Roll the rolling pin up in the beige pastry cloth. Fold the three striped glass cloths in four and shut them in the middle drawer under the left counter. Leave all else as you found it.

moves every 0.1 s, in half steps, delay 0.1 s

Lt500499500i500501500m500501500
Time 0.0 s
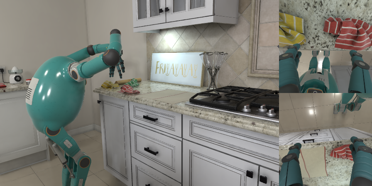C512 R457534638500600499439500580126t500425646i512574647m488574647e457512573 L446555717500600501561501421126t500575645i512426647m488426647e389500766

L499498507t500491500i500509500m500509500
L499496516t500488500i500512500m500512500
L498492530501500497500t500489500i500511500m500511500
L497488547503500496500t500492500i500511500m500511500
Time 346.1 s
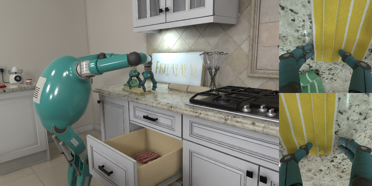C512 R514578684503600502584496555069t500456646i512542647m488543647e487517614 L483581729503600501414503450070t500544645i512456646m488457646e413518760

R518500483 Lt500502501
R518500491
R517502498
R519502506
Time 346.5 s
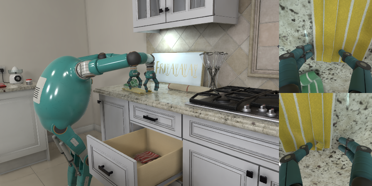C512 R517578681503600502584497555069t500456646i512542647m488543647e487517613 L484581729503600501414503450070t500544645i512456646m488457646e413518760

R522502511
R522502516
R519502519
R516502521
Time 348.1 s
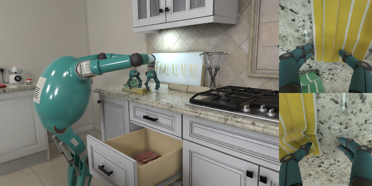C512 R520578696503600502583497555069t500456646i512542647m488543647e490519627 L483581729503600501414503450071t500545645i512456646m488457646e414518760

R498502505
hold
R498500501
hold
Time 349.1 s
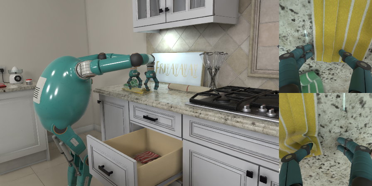C512 R519578697502600501583497555061t500460646i512538647m488539647e490519628 L483581729503600501414503450070t500544645i512456646m488457646e414518760

R495500496t500505500i500495500m500495500
R495500496498500501500t500505500i500495500m500495500
R497500495t500505500i500495500m500495500
R497500495t500505500i500495500m500495500
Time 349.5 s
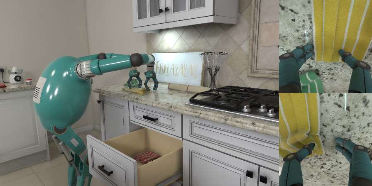C512 R518578696501600501583499555051t500466646i512533647m488534647e490519627 L483581729503600501414503450070t500544646i512456646m488457646e413518760

R495500496t500505500i500495500m500495500
R495500496t500505500i500495500m500495500 Lt500501500
R495498496t500505500i500495500m500495500
R497498495t500505500i500495500m500495500
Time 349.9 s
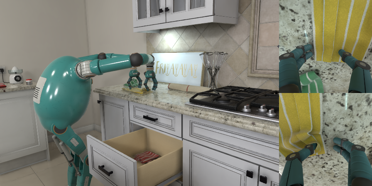C512 R517578695501600500583499555039t500471646i512528647m488528647e490519626 L483581729503600501414503450070t500544646i512456646m488457646e414518760

R497500495t500505500i500495500m500495500
R497500495t500505500i500495500m500495500
R495500496t500505500i500495500m500495500 Lt500500499
R495498496t500505500i500495500m500495500
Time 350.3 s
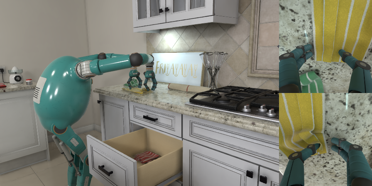C512 R516578694501600500584499555028t500477646i512522647m488522647e489519625 L483581729503600501414503450070t500544646i512456646m488457646e414518760

R496500497t500505500i500495500m500495500
R496500497t500505500i500495500m500495500
R495500496t500505500i500495500m500495500
R495500496t500505500i500495500m500495500
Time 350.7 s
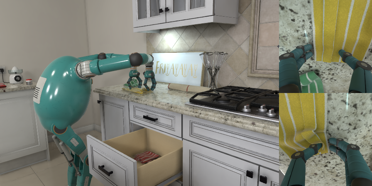C512 R515578693501600500584499555016t500483646i512516647m488517647e489519623 L483581729503600501414503450070t500544645i512456646m488457646e413518760

R495500496t500505500i500495500m500495500 Lt500500501
R495500496t500505500i500495500m500495500
R495500496t500505500i500495500m500495500
R495500498t500505500i500495500m500494500
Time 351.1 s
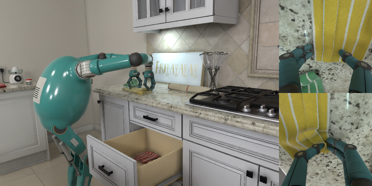C512 R514578692501600500583499555006t500488646i512512647m488512647e489518622 L483581729503600501414503450070t500544645i512456646m488457646e413518760

R497500499t500505500i500495500m500494500
Rt500505500i500495500m500494500
Rt500506500i500494500m500494500
Rt500504499i500496499m500496499
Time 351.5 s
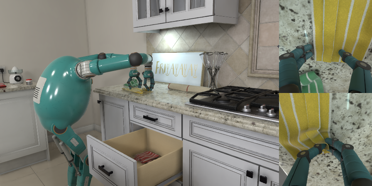C512 R513578691501600500584499555000t500493646i512506647m488506648e489518622 L483581729503600501414503450070t500544645i512456646m488457646e413518760

Rt500509496i500493497m500492497
Rt500515492i500487494m500487494
Rt500519490i500484493m500484492
Ri500485493
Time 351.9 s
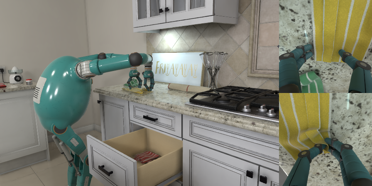C512 R513578691501600500584499555000t500494647i512506648m488505648e489518622 L483581729503600501414503450070t500544645i512456646m488457646e414518760

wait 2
R501500497
R503500492e498492496
R506500486
R509498482
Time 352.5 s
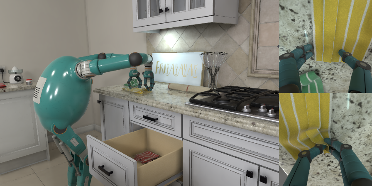C512 R513578691501600500584499555000t500495646i512504647m488504648e489518621 L483581729503600501414503450070t500544645i512456646m488457646e413518760

R507500478
R508496480
R507496483
R507496483501500502500
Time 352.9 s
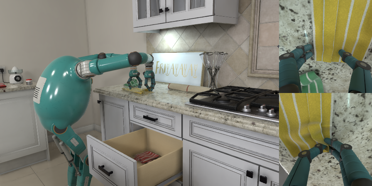C512 R515577687501600500583499555000t500495646i512504647m488504648e488517618 L483581729503600501414503450070t500544646i512456646m488457646e413518760

R507494483506500506500
R509490484512500510500
R509488484514500513500
R506486486514500513500
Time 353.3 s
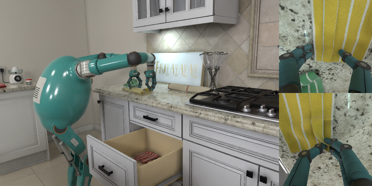C512 R516576683497600505584500555000t500495646i512504647m488504648e487517613 L483581729503600501414503450070t500544646i512456646m488457646e413518760

R504488491511500508500
R504492495507500505500
R503496496
hold
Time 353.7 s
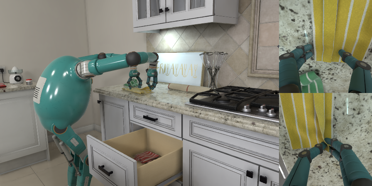C512 R517573681490599513583501555000t500495646i512504647m488504648e486517610 L483581729503600501414503450070t500544646i512456646m488457646e413518760

hold
hold
hold
R501500502499500503500 L500496500501498497500t500495500i500509500m500505500
R501502502497500504500 L499488498501498493500i500511500
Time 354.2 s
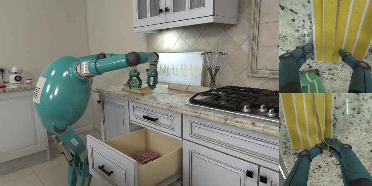C512 R517573681489599513583501555000t500495646i512504647m488504648e486517609 L483581729503600501414503449070t500544646i512457646m488457646e413518760

R501502502495500507500 L500478496498496488500t500495500i500505500m500505500
R500500500492500511500 L500472491497494486500t500495500i500505500m500505500
R501500502490500512500 L501478486494496485500t500495500m500505500
R503502501489500513500 L505484479490498485500t500499500i500501500m500501500
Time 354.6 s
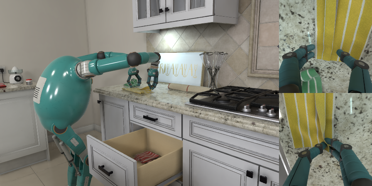C512 R517573681483598509583509555000t500495646i512504647m488504648e487518613 L484576727512599500416510447056t500538646i512465646m488463646e411515763

R503502501489500513500 L511488469488498486500t500493499i500505500m500505500
R503502501489500513500 L518492461486498487500t500498500i500501500m500502500
R503502501489502513500 L521494455486500487500t500493499i500505499m500505499
R502502504490500512500 L526496455488500486500t500501500i500499500m500501500
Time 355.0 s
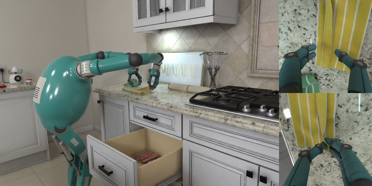C512 R518573681473596501582522554000t500495646i512504647m488504648e489519620 L487574720522597491418513444048t500533645i512468647m488467646e410514766

R502502504490500512500 L527498456488500486500
R501502502490500515500 L526500459487500489500
R501502502490500515500 L525506462488500490500
R503502501489500513500 L524510465491500491500
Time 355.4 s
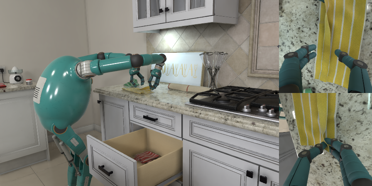C512 R518573681464593494579534552000t500496646i512504647m488504648e490521628 L492574710531594482419516443049t500533645i512468646m488467646e412517763

R503502501489500513500 L523514467492500493500
R500502500490500512500 L521516471492500493500
R500502500493500508500 L516516478e508508485
R500500500496500505500 L511510487496500497500
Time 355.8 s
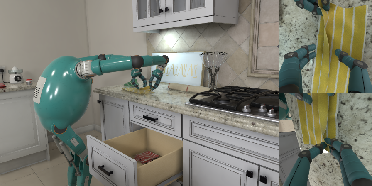C512 R518573681455589488575545549000t500496646i512504647m488504648e491523636 L497577703535591477420516442049t500534645i512468646m488467646e414521759

hold
L502502499
R499500503
hold
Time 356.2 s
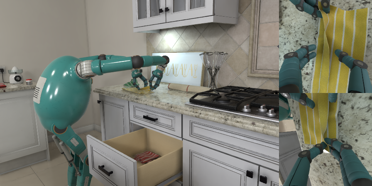C512 R518573681454588487575546548000t500496646i512504647m488504648e491523638 L498578702536590476420516442049t500534645i512468646m488467646e415521758

R500500500
hold
L502502499t500492500i500508500m500508500
L504502498t500498500i500502500m500502500
L509504495t500489498i500509499m500508499
L512504493t500496500i500505500m500505500
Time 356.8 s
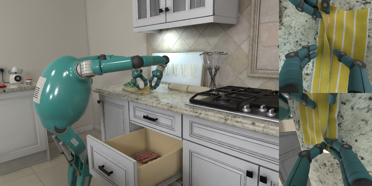C512 R518573681454588487575546548000t500496646i512504647m488504648e491523639 L499578702536590476420516442041t500530645i512471647m488471646e415521757

L513506495500502500500
L516504501501502497500t500498501i500504500m500504500
L516504509502502499500t500497500
L515504515t500486496i500511497m500510497
